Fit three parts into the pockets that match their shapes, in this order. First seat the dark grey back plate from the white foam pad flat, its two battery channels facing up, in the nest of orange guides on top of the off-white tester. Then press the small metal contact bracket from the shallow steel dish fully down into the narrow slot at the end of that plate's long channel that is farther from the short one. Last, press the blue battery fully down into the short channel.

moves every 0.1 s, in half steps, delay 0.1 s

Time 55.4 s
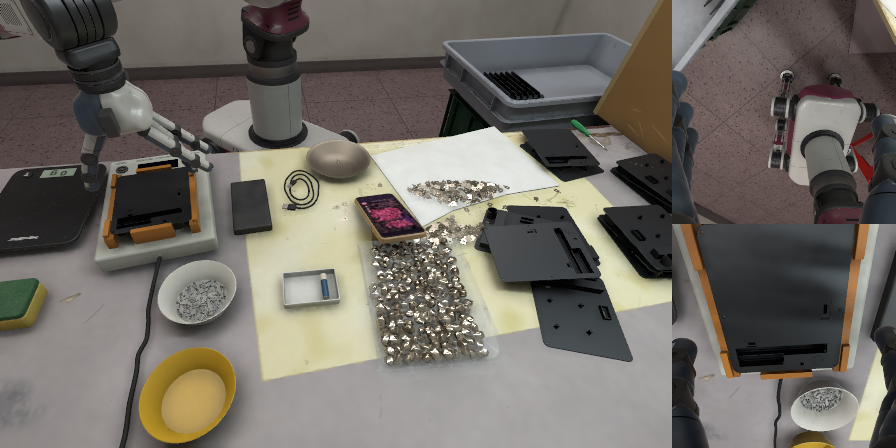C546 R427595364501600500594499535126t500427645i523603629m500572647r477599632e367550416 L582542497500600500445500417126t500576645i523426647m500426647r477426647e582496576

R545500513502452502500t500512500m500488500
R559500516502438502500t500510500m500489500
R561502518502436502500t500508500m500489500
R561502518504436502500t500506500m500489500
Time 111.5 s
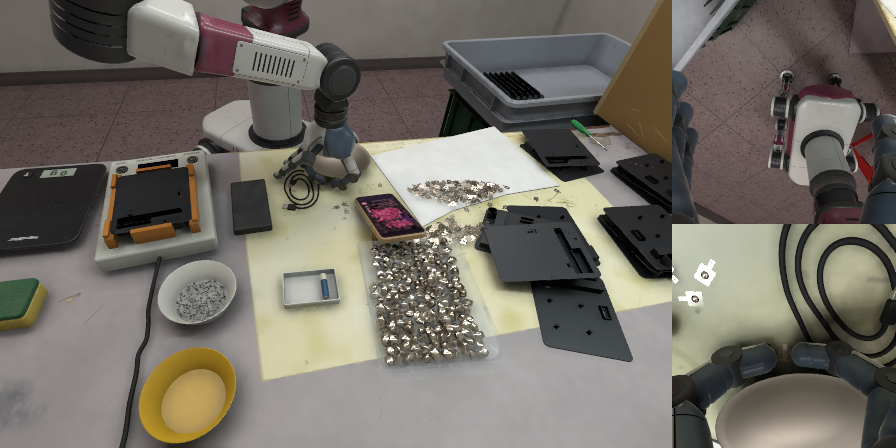C546 R500623395499600498406500534010t500486629i523602629m500513631r477603629e430537370 L582543497500600500445500417126t500576645i523426647m500426647r477426647e582496576

hold
R500500500498502502500t500499500
R500498500498504504500
R502496502496508504500
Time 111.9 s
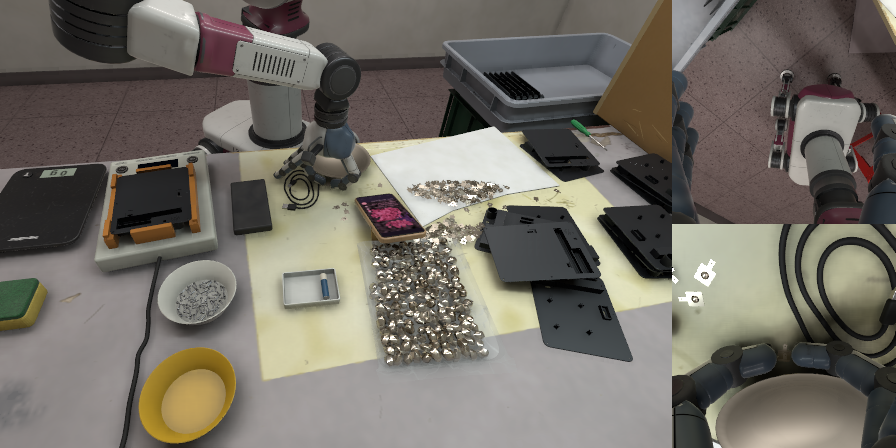C546 R499623395498600497406499535011t500485629i523602629m500513631r477603629e431537370 L582543497500600500445500417126t500576645i523426647m500426647r477426647e582496576

R502498502492512503500m500501500
R500498500490512505500m500500499
R500500500490512505500t500501500m500499499
R500500500490512505500
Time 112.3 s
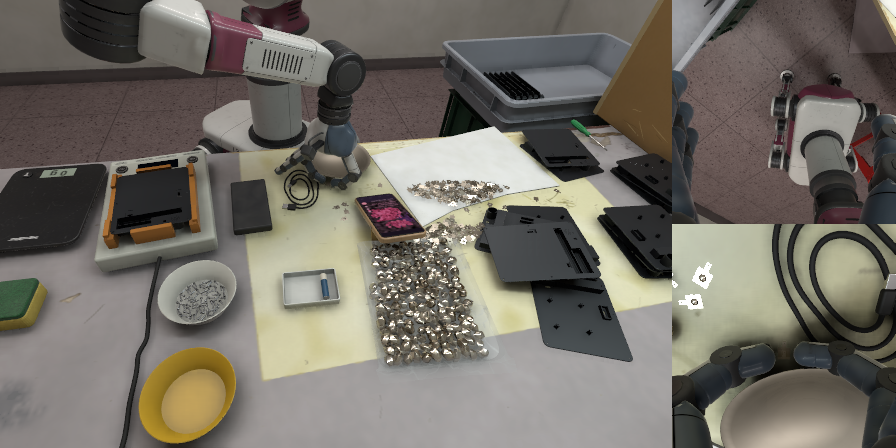C546 R499622395494600492409498542012t500485629i523602629m500514631r477603629e435537369 L582542497500600500445500417126t500576645i523426647m500426647r477426647e582496576

R500500502492512505500
R500500500
R500502498498502502500
R498502498498500500500
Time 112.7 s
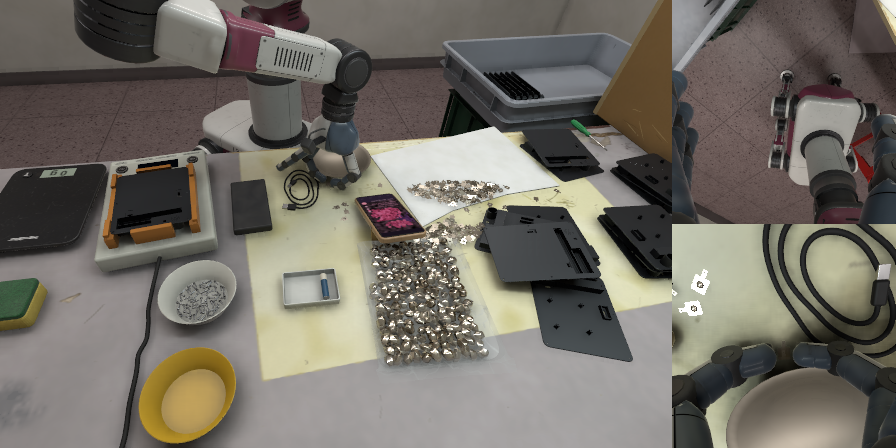C546 R499622395491599488412498548011t500486629i523602629m500514631r477603629e438536369 L582543497500600500445500417126t500576645i523426647m500426647r477426647e582496576

hold
R500500500
hold
hold
